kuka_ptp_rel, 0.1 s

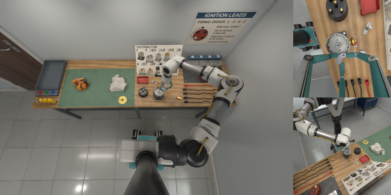R joints 96 37 -111 92 -83 73 -88, 512 -117 944, -5 1 -100, 77 -64 -5, 26, tips 0 -19 199, 16 10 200, -17 10 200. Torso joints 429. Base. Camera 40 -5 1928, 36 3 -93, 6 -100 0

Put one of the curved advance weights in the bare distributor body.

PTP_REL {A1 0.32, A2 -0.68, A3 -0.41, A4 0.26, A5 0.38, A6 -0.55, A7 -0.24}
GRIP(11.3)
SET_torso({t1 -4.0})
